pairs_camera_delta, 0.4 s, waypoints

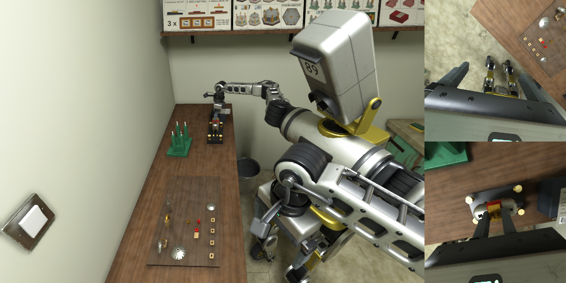R 20 -157 1302, -15 78 61, 6 -61 79, 26. L 140 205 434, 3 79 61, -47 -53 71, 110. Base. Camera 809, -3 -79 -61

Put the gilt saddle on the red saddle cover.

R: position x=+0 y=+4 z=+3 grip=+15 | L: position x=+0 y=+0 z=+0 | base forward=+0 left=+0 turn_left=+0.0
